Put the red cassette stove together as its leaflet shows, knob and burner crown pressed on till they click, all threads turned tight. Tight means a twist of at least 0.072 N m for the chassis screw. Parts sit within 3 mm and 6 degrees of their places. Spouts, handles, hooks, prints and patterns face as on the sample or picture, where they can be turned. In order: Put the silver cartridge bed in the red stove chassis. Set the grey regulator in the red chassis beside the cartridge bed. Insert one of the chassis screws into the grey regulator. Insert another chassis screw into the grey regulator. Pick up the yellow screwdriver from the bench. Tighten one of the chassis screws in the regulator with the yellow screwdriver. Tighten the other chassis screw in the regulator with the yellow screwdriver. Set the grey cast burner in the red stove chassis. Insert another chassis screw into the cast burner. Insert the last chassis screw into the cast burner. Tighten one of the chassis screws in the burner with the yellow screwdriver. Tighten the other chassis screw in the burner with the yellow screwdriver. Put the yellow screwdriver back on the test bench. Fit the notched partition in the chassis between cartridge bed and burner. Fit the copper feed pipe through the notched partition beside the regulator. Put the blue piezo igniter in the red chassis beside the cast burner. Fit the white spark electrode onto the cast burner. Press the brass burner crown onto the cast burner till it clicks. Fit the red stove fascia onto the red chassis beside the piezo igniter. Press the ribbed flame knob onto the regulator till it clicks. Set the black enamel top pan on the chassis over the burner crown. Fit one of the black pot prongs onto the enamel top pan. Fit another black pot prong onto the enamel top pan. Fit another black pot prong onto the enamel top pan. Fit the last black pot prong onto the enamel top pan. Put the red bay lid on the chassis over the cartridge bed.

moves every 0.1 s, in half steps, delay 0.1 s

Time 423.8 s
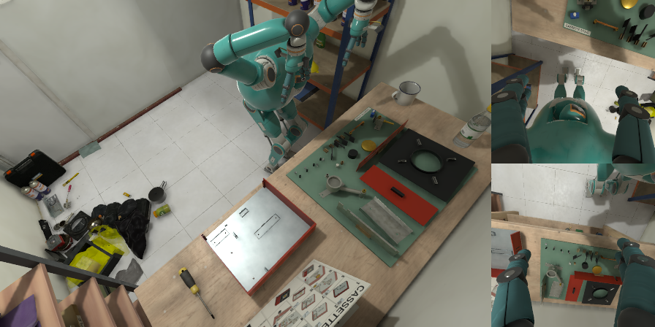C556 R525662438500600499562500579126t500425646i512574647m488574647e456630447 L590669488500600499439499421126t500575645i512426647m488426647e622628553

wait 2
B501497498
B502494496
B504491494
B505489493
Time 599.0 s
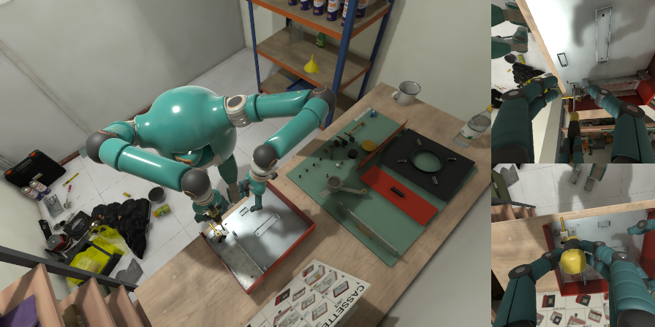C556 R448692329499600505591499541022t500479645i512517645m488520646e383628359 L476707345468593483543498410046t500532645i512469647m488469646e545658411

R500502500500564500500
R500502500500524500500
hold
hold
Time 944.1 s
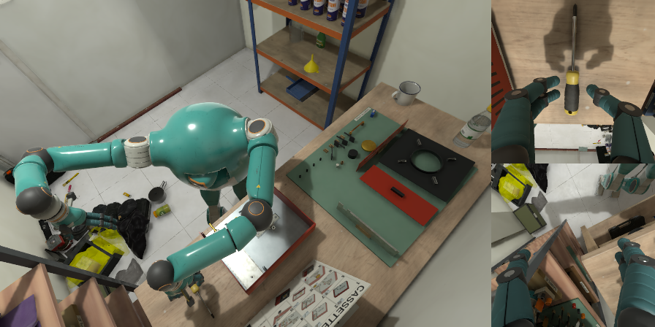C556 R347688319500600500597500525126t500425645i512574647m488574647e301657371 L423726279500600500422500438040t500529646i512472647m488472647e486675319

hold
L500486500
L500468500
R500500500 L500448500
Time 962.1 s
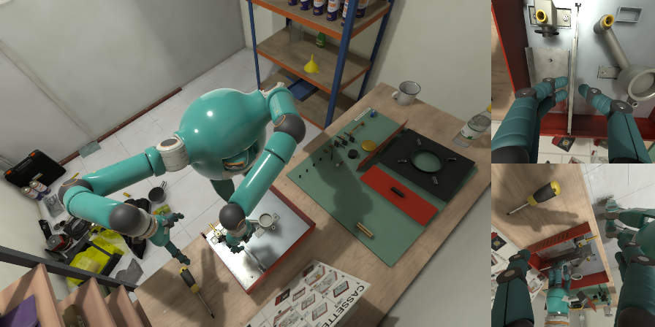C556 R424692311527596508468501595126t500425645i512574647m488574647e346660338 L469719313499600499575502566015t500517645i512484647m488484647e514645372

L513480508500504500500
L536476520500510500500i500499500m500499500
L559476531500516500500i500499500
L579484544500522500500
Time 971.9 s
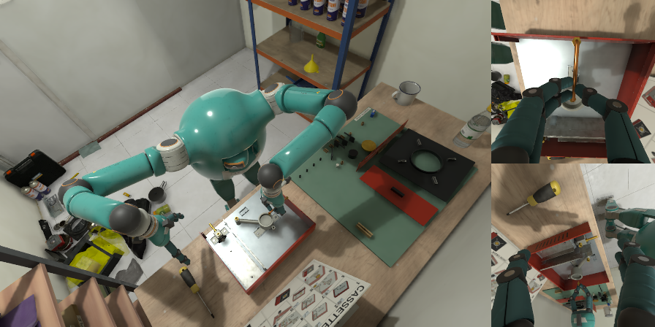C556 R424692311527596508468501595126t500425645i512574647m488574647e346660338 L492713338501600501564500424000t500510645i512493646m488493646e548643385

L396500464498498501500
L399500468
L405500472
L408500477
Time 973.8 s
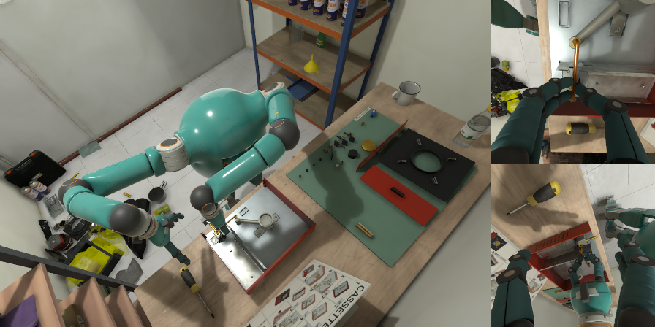C556 R424692311527596508468501595126t500425645i512574647m488574647e346660338 L450716327502600497565496424000t500510645i512493646m488493646e509648371

L497504503486500488500
L497504503483500487500
L497506503483500487500e480474515
L499506503489500491500
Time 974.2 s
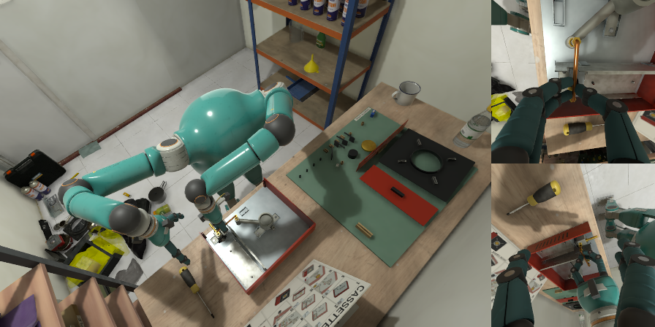C556 R424692311527596508468501595126t500425645i512574647m488574647e346660338 L449718327512598485564481425000t500510645i512493646m488493646e505643373

L499508503494500496500
L500508500497500499500
hold
hold
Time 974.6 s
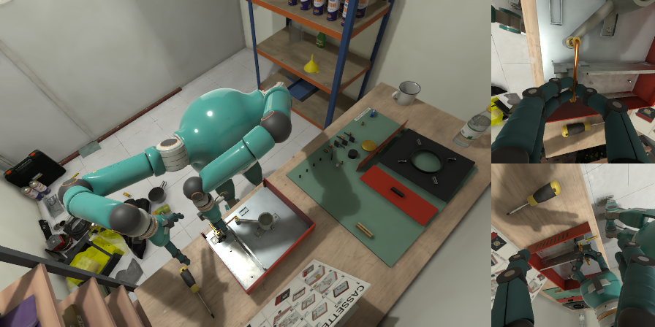C556 R424692311527596508468501595126t500425645i512574647m488574647e346660338 L449719327514597482564478426000t500510645i512493646m488493646e504642373

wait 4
L498504501499498498500
L498508501t500485493m500511496
L498512501
L500512500
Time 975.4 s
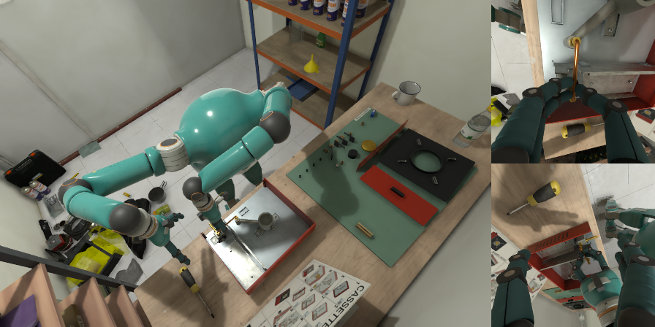C556 R424692311527596508468501595126t500425645i512574647m488574647e346660338 L449720327514597482564477427000t500510645i512493646m488493647e503643373

hold
hold
L500504500
hold
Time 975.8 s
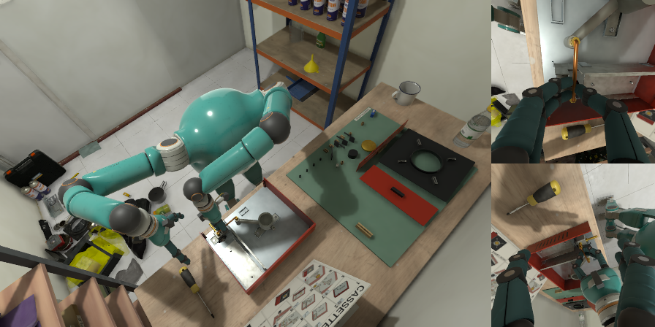C556 R424692311527596508468501595126t500425645i512574647m488574647e346660338 L449721328514597482564477427000t500510645i512493646m488493647e503643373

hold
Lt500492497i500506498m500506498
Lt500501500i500501500m500501500
Lt500501500i500499500m500499500
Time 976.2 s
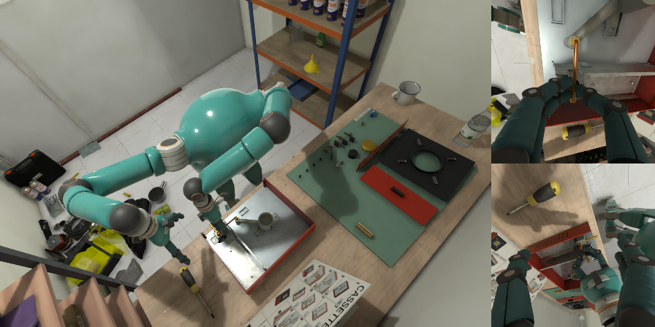C556 R424692311527596508468501595126t500425645i512574647m488574647e346660338 L449721328514597482564477427001t500511645i512492647m488493647e503643373

Lt500502500i500497500m500497500
Lt500502500m500497500
Li500497500m500497500
hold
Li500497500m500497500
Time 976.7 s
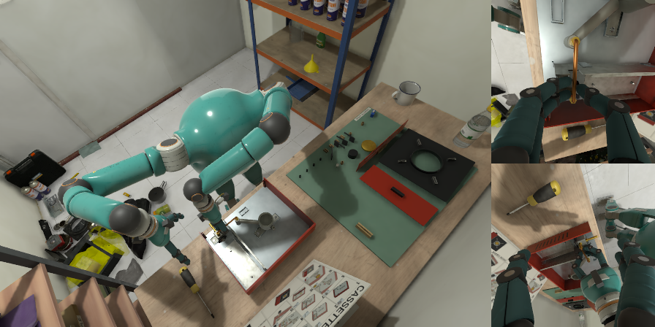C556 R424692311527596508468501595126t500425645i512574647m488574647e346660338 L449721328514597482564477427008t500514645i512489647m488489647e503643373

L500496500
L498486501503500501500
L497482497508500506500
L494484489515500514500
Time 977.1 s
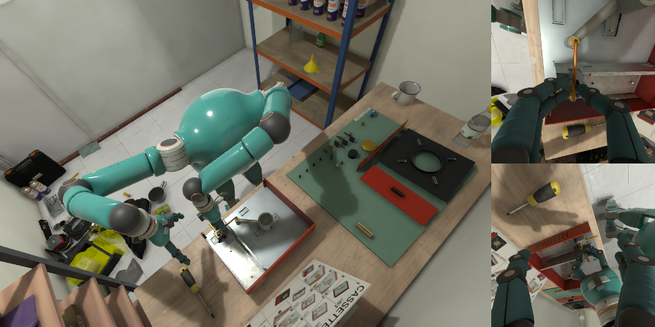C556 R424692311527596508468501595126t500425645i512574647m488574647e346660338 L449719328514598483564479426010t500514645i512487647m488487647e503643373

L495490485521502518500
L496492482521502518500
L496496489515500514500
L496498495
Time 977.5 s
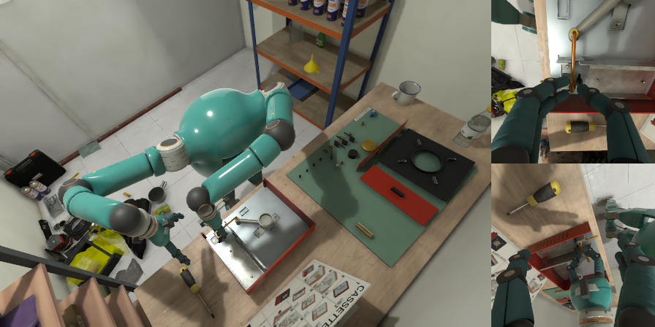C556 R424692311527596508468501595126t500425645i512574647m488574647e346660338 L447717325500600499565499424011t500514645i512486647m488487647e507650370

hold
hold
hold
Lt500496500i500506499m500506499
hold
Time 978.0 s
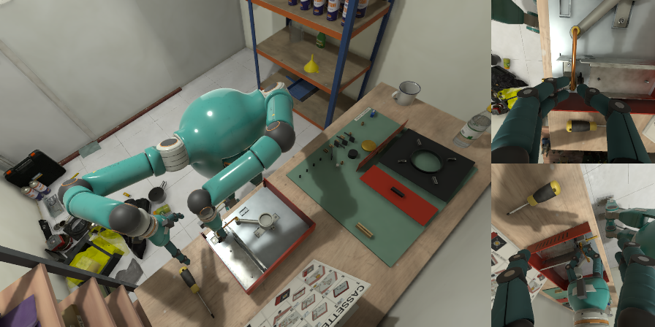C556 R424692311527596508468501595126t500425645i512574647m488574647e346660338 L447717325499600499565500424010t500514645i512487647m488487647e507650370

Lt500496501i500505500m500506500
Lt500496500i500504500m500505500
Lt500495500i500504500m500504500
Lt500495498i500504499m500504499
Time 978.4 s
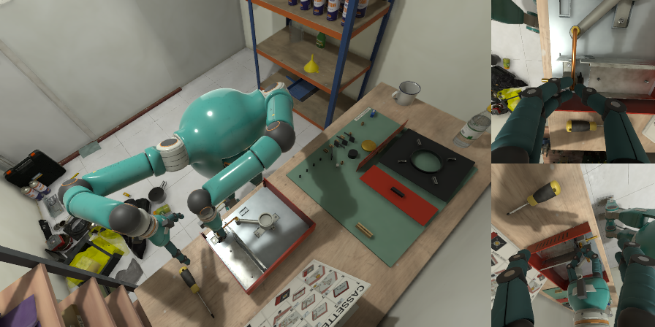C556 R424692311527596508468501595126t500425645i512574647m488574647e346660338 L447717325499600499565499424000t500509646i512493647m488494647e507650370

Lt500484491i500513494m500513493
Lt500472482i500522488m500523487
Lt500470478i500524485m500525484
Lt500477485i500518489m500519489
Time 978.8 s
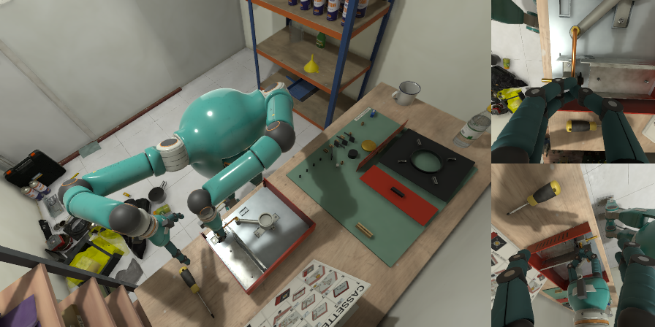C556 R424692311527596508468501595126t500425645i512574647m488574647e346660338 L447717325499600499565499424000t500502643i512498645m488498645e507650370

Lt500487491i500512494m500512494
L501504502t500493495i500506497m500506497
L501510502t500499499i500501500m500501500
L501514502t500504502i500496502m500496502
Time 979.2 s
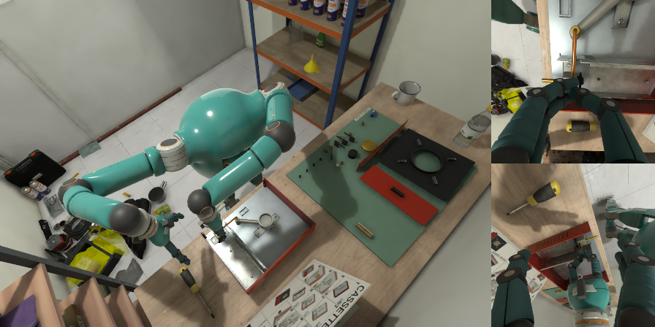C556 R424692311527596508468501595126t500425645i512574647m488574647e346660338 L447718325499600499565499424000t500500641i512500644m488501644e507650370

L501516502t500506502i500495502m500495502
L500518500
L500524500t500505501i500495502m500495502
L501526502
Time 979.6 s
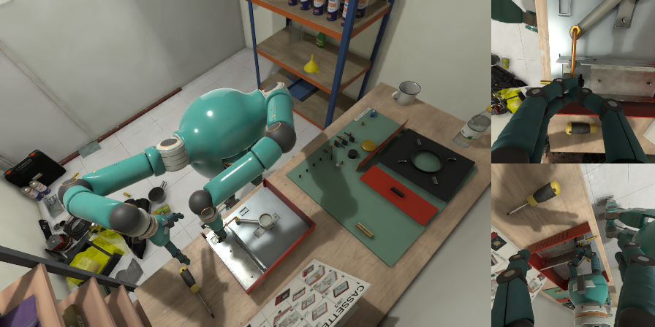C556 R424692311527596508468501595126t500425645i512574647m488574647e346660338 L447720325499600498566499424000t500502642i512499644m488500644e507651369

L501526502t500505501i500494503
L499526504i500493504m500493503
Li500492504
Lt500505502i500491505m500491504
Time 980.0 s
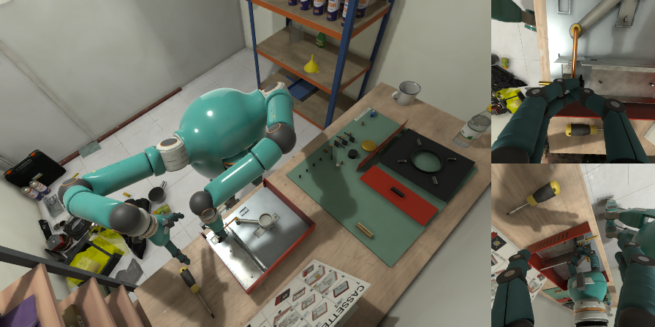C556 R424692311527596508468501595126t500425645i512574647m488574647e346660338 L447721325499600498566499425000t500504641i512501642m488502643e507652369

L501524502
Lt500505502i500490505
Lt500505502m500490505
Lt500506502i500489506
L501514502t500507502i500487506m500488505
L501496502t500514503i500480506m500480505
L501478502t500522503i500473506m500473505
L499464503t500521503i500474505m500474504
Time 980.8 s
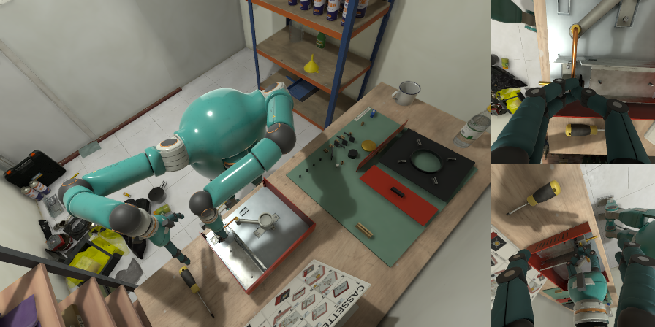C556 R424692310527596508468501595126t500425645i512574647m488574647e346660338 L447719325500600499566499424003t500513642i512492645m488493646e507651369

L499466503t500511501i500486501m500486501
L500484500t500503501i500495500m500495500
Li500500499m500500499
L500500500502500499500t500498501i500502499
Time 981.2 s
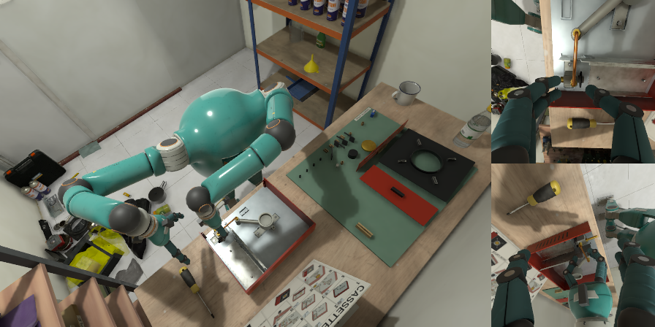C556 R424692311527596507468501595126t500425645i512574647m488574647e346660338 L447714325499600499565499424036t500527644i512473648m488474648e507649370

L500500500i500502499m500502499
Li500502500
Lt500499500i500502500
Lt500499500m500501500
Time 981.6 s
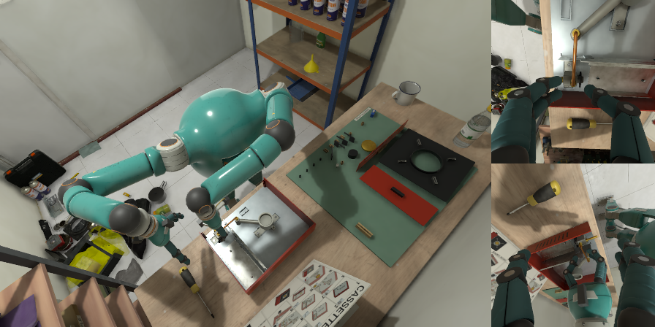C556 R424692311527596508468501595126t500425645i512574647m488574647e346660338 L447714325500600500565500424032t500525645i512476647m488476647e506649370

Lt500499500m500501500
L505500503500502500500t500499500m500501500
L514498504500506500500m500501500
L530496509500510500500t500499501i500501500m500501500
L551496515500518500500m500501500
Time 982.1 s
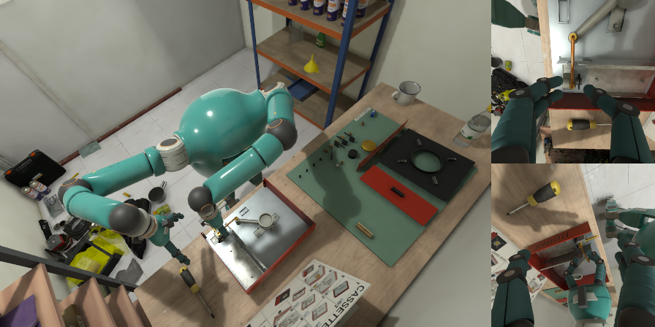C556 R424692311527596508468501595126t500425645i512574647m488574647e346660338 L449714326500600499563500422030t500524645i512477647m488477647e508648370

L569498519500524500500
L581498522500528500500
L586500527500530500500
L590500532502532499500
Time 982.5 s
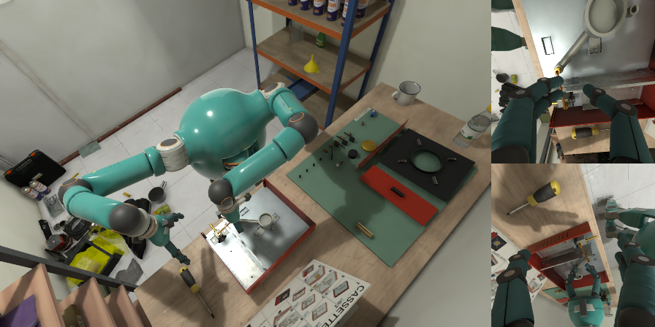C556 R424692311527596508468501595126t500425645i512574647m488574647e346660338 L467713331499600499545499411029t500524646i512478647m488478647e528646374

L598500535502536499500
L601498539502538499500e595498545
L603500540502538499500e593502552
L602500542500538500500e590508557
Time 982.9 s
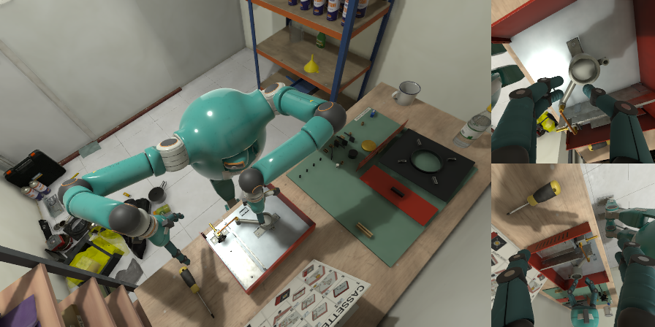C556 R424692311527596508468501595126t500425645i512574647m488574647e346660339 L490713339500600499518499402029t500524646i512478647m488478647e549646384

L599502546502540499500e588512564
L600500548502540499500e582512570
L598504550502538499500e575514575
L596502551500538500500
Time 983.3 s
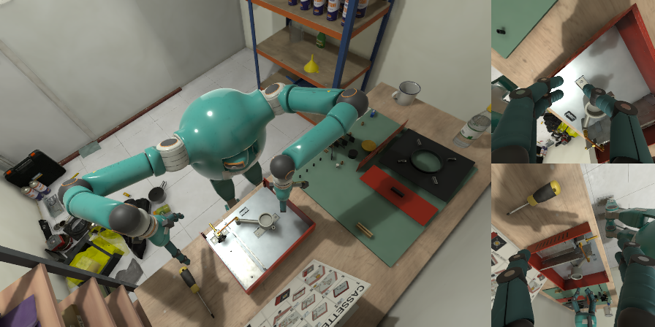C556 R424692311527596508468501595126t500425645i512574647m488574647e346660339 L512713350499600499488499401029t500524646i512478647m488478647e568649399

L593502554502540499500
L591502554502540499500
L590504557500540500500
L589504559500540500500
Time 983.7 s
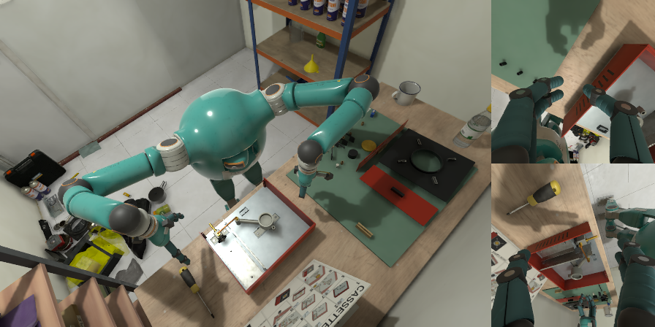C556 R424692311527596508468501595126t500425645i512574647m488574647e346660339 L532714362499600500459499409029t500524646i512478647m488478647e581654419

L587504562502538499500e530512600
L587504562502538499500e520508601
L584504565500540500500
L583506568500540500500
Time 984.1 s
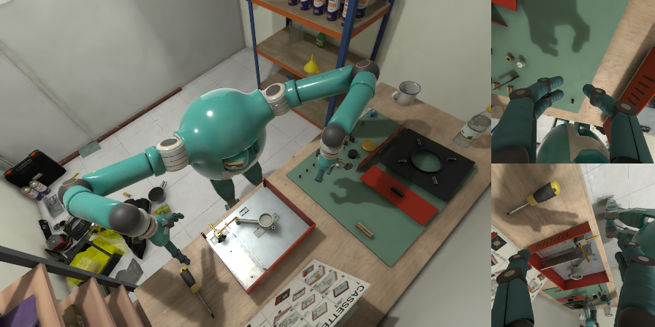C556 R424692311527596508468501595126t500425645i512574647m488574647e346660338 L551715376499600500435499424029t500524646i512478647m488478647e586657442

L581504568500540500500
L580506571500540500500
L579506573499540498500
L577506574499540498500
